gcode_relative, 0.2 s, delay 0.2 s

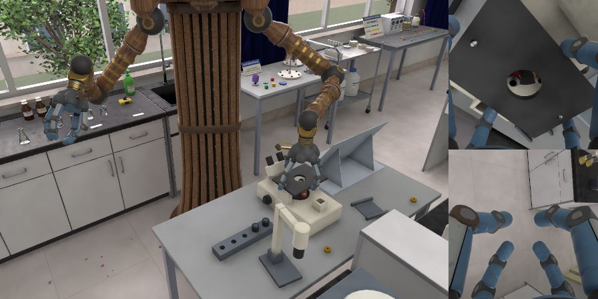R 622 -519 469, 67 -21 -71, -20 -98 10, 50, tips 0 -35 179, 35 0 179, 0 35 179, -35 0 179. L 510 397 170, 2 -2 -100, -85 -53 -1, 133, tips 0 79 179, 115 0 177, 0 -74 179, -116 0 177. Base. Camera 1730 33 1073, -85 2 -52, 4 100 -2

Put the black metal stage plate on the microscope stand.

T1 G91 G1 X-0.2 Y-0.3 Z0.0 A0.0 B0.0 C0.0 S50.0
T2 G91 G1 X0.4 Y-0.8 Z-0.9 A0.0 B0.0 C0.0 S118.6
